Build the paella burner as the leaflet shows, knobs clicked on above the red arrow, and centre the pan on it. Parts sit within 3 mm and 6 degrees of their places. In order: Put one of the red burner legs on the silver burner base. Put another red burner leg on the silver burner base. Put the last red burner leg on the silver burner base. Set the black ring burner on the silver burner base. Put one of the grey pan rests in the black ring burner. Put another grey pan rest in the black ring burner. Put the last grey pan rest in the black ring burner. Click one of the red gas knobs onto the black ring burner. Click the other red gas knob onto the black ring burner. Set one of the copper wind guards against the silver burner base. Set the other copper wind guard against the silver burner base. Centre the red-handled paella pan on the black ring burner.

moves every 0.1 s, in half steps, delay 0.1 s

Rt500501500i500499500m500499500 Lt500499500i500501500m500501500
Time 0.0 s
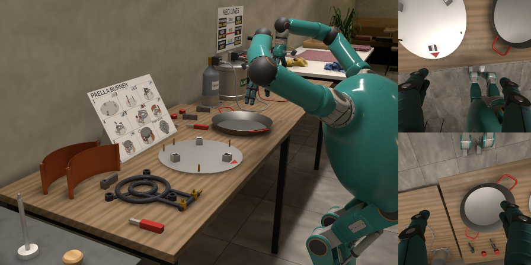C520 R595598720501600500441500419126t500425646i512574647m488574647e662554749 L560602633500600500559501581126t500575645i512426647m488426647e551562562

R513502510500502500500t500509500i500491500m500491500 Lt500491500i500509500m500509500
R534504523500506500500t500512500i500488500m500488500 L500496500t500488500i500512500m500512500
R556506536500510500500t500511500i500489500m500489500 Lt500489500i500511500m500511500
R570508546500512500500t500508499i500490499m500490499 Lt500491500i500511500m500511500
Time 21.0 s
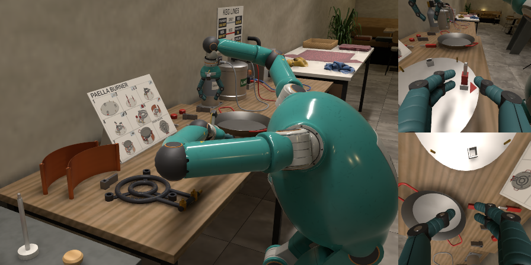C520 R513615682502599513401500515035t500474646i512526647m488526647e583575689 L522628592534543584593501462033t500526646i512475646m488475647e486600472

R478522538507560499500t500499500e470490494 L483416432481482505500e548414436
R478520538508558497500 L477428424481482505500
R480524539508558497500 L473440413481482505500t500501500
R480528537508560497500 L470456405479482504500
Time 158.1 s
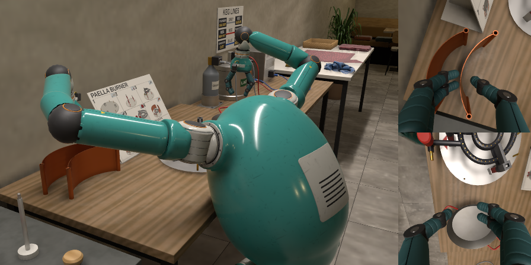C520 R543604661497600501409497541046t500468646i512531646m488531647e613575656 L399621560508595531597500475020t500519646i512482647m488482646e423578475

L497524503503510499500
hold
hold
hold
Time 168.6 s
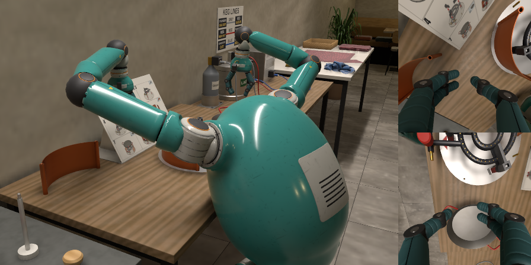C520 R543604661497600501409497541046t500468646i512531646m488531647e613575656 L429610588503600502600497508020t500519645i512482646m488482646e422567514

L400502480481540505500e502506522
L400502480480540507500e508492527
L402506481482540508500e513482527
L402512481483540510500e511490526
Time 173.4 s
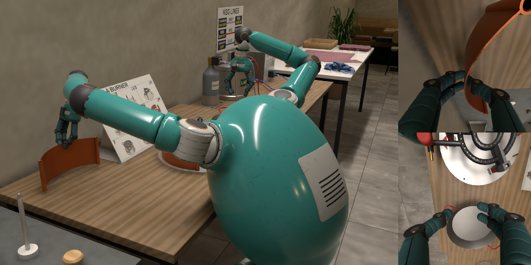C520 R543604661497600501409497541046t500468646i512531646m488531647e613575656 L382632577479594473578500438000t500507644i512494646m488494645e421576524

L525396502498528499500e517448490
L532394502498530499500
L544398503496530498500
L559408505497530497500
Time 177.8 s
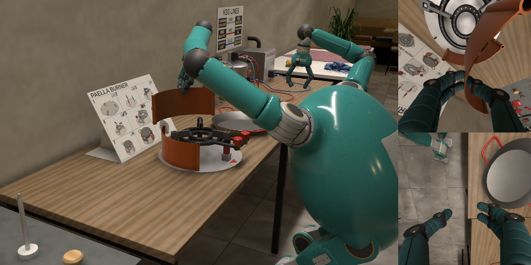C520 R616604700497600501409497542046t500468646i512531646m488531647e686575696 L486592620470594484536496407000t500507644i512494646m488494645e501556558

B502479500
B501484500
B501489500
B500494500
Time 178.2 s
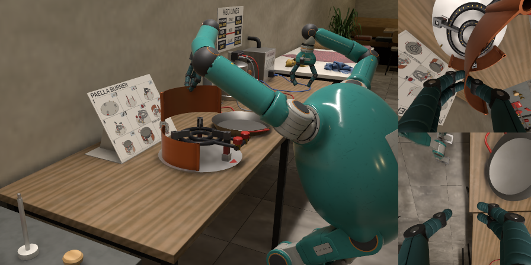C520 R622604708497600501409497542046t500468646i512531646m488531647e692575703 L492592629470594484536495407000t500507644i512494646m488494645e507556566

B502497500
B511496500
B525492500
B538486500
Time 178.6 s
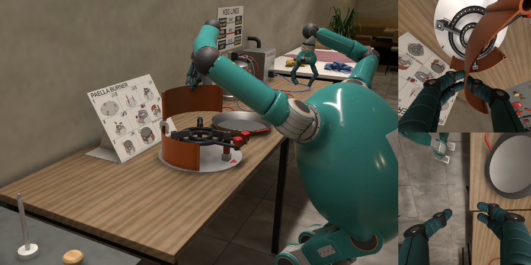C520 R623603710497600502409497542046t500468646i512531646m488531647e693575706 L493592630469594484536496407000t500507644i512494646m488494645e507556569

B547482500
B551481500
B547483500
B538486500
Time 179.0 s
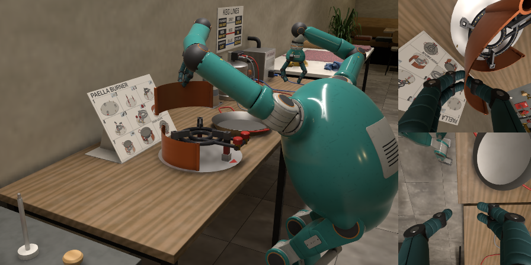C520 R613604729497600501409497542046t500468646i512531646m488531647e683575724 L483593650470594484536496407000t500507644i512494646m488494645e497556587

B525491500
hold
hold
hold
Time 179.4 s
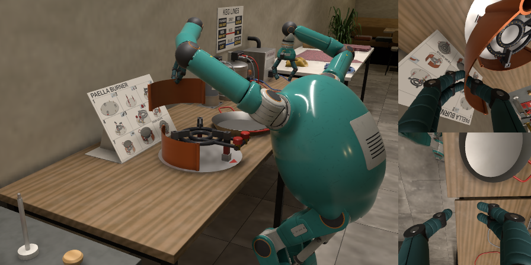C520 R606604741498600501409498542046t500468646i512531646m488531647e677575735 L476593662470594483536495407000t500507644i512494646m488494645e492556598

hold
hold
hold
hold
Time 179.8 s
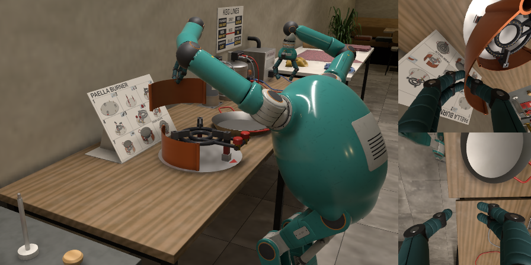C520 R607604740497600501409497542046t500468646i512531646m488531647e678575735 L477593660470594484536496407000t500507644i512494646m488494645e492556597

hold
hold
hold
L532512502500512500500
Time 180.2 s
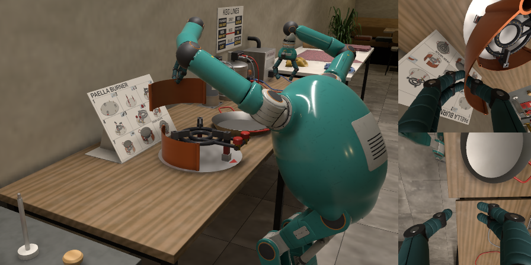C520 R607604740497600501409497542046t500468646i512531646m488531647e677575735 L477592660470594484536496407000t500507644i512494646m488494645e492556598

L564528507500524500500
L582540512501530503500
L586544516501534503500
L582548517502534501500
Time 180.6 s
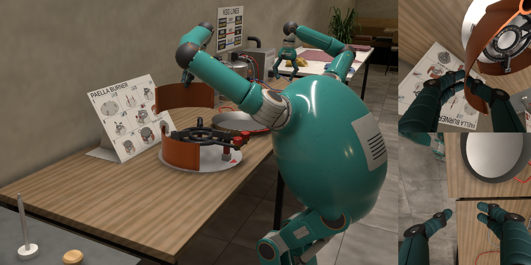C520 R607604740497600501409497542046t500468646i512531646m488531647e677575735 L489598662467594490521497402000t500507644i512494646m488494645e491557597

L572548515503530499500e501504513
L557552508501526498500e500504511
L544552503500524500500
L530552495500520500500
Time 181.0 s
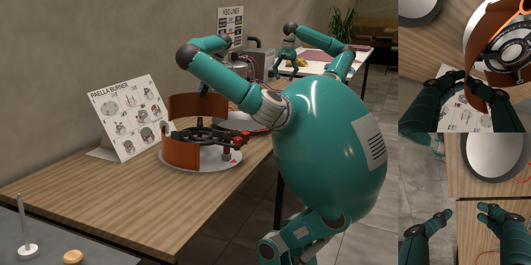C520 R607604740497600501409497542046t500468646i512531646m488531647e677575735 L504609665465594499498498400000t500507644i512494646m488494645e491558600

L521548491500516500500
L510544491500512500500
L505538493500508500500
L502522496
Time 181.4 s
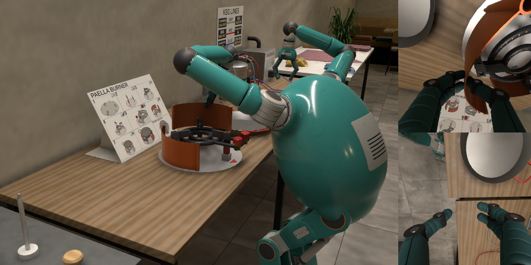C520 R607604740497600501409497542046t500468646i512531646m488531647e677575735 L509620664464593504484499401000t500507644i512494646m488494645e489562600

hold
hold
hold
hold
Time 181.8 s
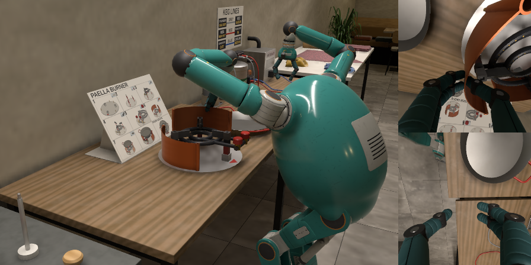C520 R607604740497600501409497542046t500468646i512531646m488531647e677575735 L510623663465593505483499401000t500507644i512494646m488494645e488563600

L500500500
L500506500
L501510498
L503508499
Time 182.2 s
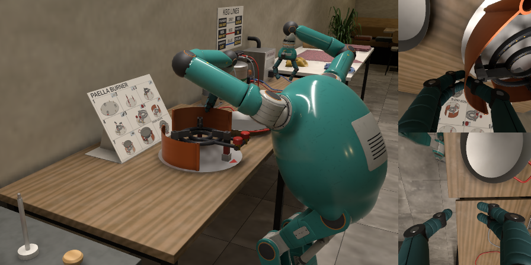C520 R607604740497600501409497542046t500468646i512531646m488531647e677575735 L509624663465593505483499401000t500507644i512494646m488494645e488564600

L503508499
L503508499
L501508498498498499500
L500508500
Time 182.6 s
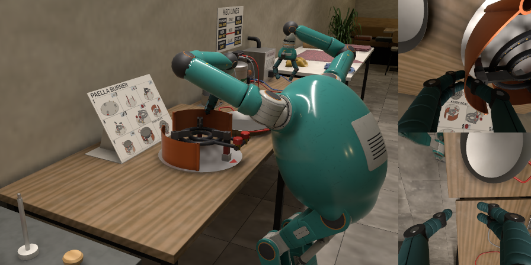C520 R607604740497600501409497542046t500468646i512531646m488531647e677575735 L510627663465593505483499401000t500507644i512494646m488494645e488565600

L500510500
L500510500
L501508498
L501508498
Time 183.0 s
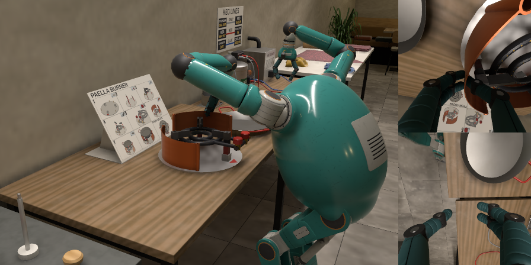C520 R607604740497600501409497542046t500468646i512531646m488531647e677575735 L510629663465594504484498401000t500508644i512494646m488494645e487566601

L500508500
L500508500
L500508500
L500508500
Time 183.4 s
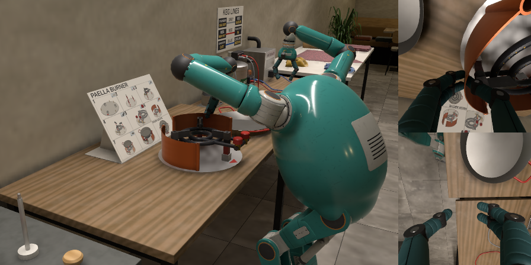C520 R607604740497600501409497542046t500468646i512531646m488531647e677575735 L510631663465594504484498401000t500508644i512494646m488494645e487567601

L500508500
L502508501
L502508501e501498503
L500508500e501500503
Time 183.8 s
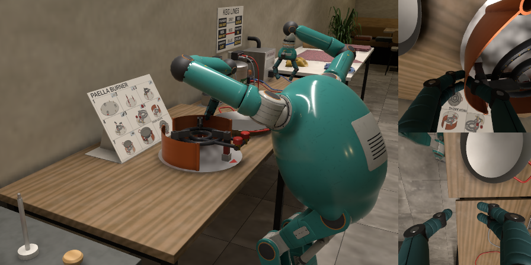C520 R607604740497600501409497542046t500468646i512531646m488531647e677575735 L510633663465594504484498401000t500507644i512494646m488494645e487568602

L500508500
L500510500
L500508500
L501508498
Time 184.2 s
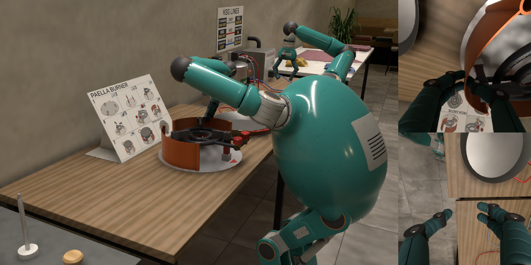C520 R607604740497600501409497542046t500468646i512531646m488531647e677575735 L510636663465594504484498401000t500507644i512494646m488494645e486569602

L501508498
hold
hold
R481506505500484500500t500509500i500492500m500491500 Lt500485493i500512495m500511495
R459510509500466500500t500512500i500489500m500488500 L500506500t500499500i500501500m500501500
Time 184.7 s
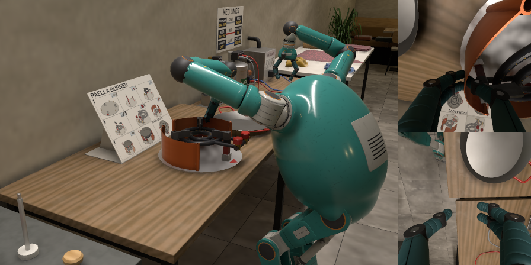C520 R607604740497600501409497542046t500468646i512531646m488531647e677575735 L510636663465593504484499401000t500507644i512495646m488494645e486569602

R445514514501454498500t500503499i500499500m500499499 Lt500501500i500499500m500499500
R437516515501446498500t500509497i500493499m500493498 L501508498t500502500i500497500m500497500
R433518516500442500500t500503500i500497500m500496500 Lt500503499i500496499m500496499
R431518515502442501500t500508498i500494499m500493499 L500498500t500508500i500490500m500491500
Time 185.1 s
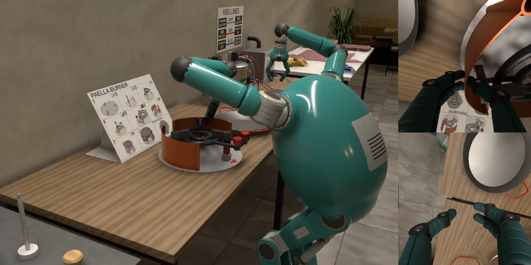C520 R596607742498600500400498510031t500476645i512525646m488524646e667575740 L510636663465594504484498401001t500510645i512492646m488492646e486569602

R431516515502442501500t500517494i500487496m500487496 L504474500t500511500i500489500m500490501
R433516516502442501500t500499501i500498501m500499501e435504516 L507454499500498500500t500507501
R433518516502442501500t500503500i500496500m500496500e436504513 L511450500501486498500
R433518516502442501500t500490504i500505502m500506502e435506510 L516458502501470498500e517470516
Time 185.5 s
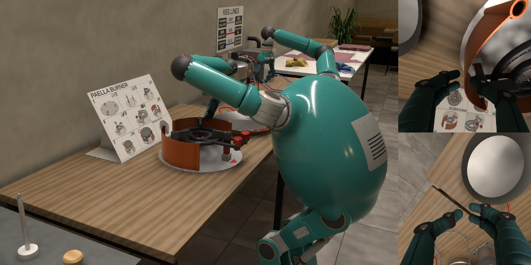C520 R581611746498600499406498466007t500490641i512514644m488513644e653576745 L511631663465594504485498401019t500519645i512483646m488483646e487567602

R432518517503442499500i500503501m500504501e432508509 L517460505500456496500t500501500e522470524
R430518517503440499500m500504501e431508504 L519460506500444494500
R431520515502440501500 L524464504500440494500
R434520514502442501500 L532470502500440494500
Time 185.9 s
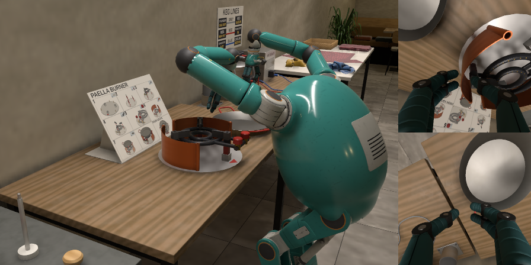C520 R566615749500600499431499428021t500481645i512518646m488518646e637578747 L515622663469595493517499401022t500520645i512481646m488482646e491561606

R436524515502442501500 L537476505502438494500
R436528515502442501500 L540482503503438497500e521480522
R436532515504440502500 L544486503503438497500e521478517
R440536514504440502500 L544490503504438495500e516484513
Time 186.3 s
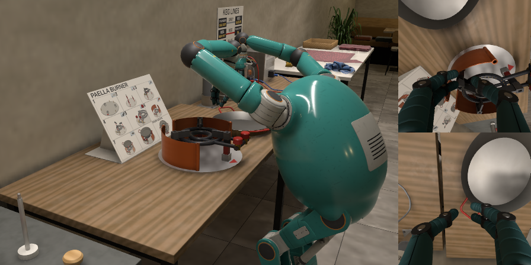C520 R551620753500600498469499405022t500480645i512519647m488519647e622581746 L523616664478596482559499420022t500520645i512481646m488482646e496557612

R445544514502440501500 L546494504504438495500e515486511
R452550512502442501500 L546494504506438496500e514486508
R466552508502446501500 L546496504505440498500e515484506
R476552505504452502500 L547496502505438498500
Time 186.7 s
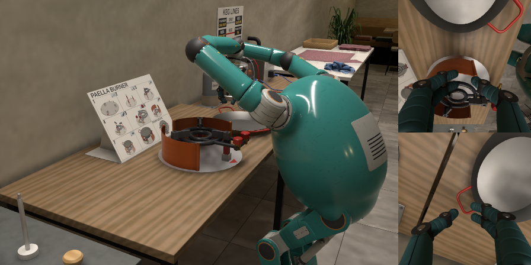C520 R539630756500600499513499401022t500480645i512519647m488519647e611586744 L533615664490597478589499455022t500520645i512481646m488481646e500553614

R488548504502468501500 L547498502507438499500
R496542500502480501500 L549498503507438499500
R500524500 L547500502504440500500e505498504
R502508501500498500500 L547502502504438500500e499508508
